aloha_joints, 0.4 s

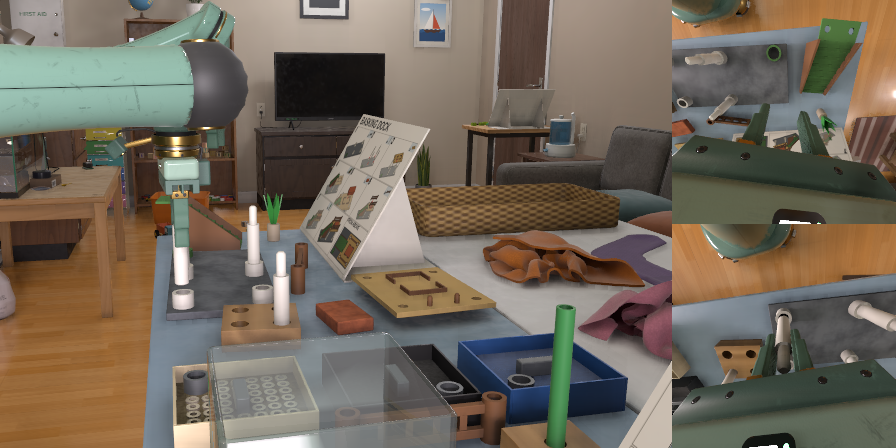R joints 105 -6 -93 90 -121 104 -117, 411 109 120, 0 0 -100, 0 100 0, 20. L joints 98 65 -65 92 144 -143 60, 516 416 230, 1 0 -100, 39 92 0, 40. Torso joints 222. Base. Camera 306 -917 360, 31 93 -21, 95 -32 0
[1.717, 1.130, -1.133, 1.610, 2.521, -2.488, 1.042, 0.36, 1.831, -0.101, -1.631, 1.572, -2.117, 1.818, -2.041, 0.18, 0.222, 0.000, 0.000, 0.000]

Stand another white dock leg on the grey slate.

[1.717, 1.130, -1.133, 1.610, 2.521, -2.488, 1.042, 0.36, 1.809, -0.101, -1.648, 1.569, -2.129, 1.799, -2.034, 0.00, 0.222, 0.000, 0.000, 0.000]
